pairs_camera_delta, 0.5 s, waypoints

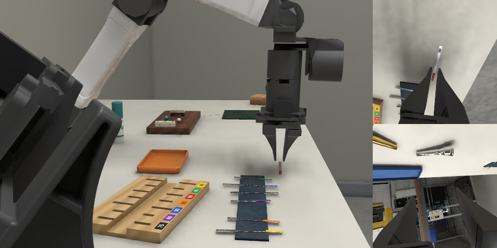R -58 93 242, 73 55 40, -35 -21 91, 75. L 173 57 846, 0 98 19, 98 4 -18, 12. Camera 257, -2 -98 -20

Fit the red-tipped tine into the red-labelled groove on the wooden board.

L: position x=+0 y=+14 z=+2 rotation rx=-0.6 ry=+0.0 rz=-0.6
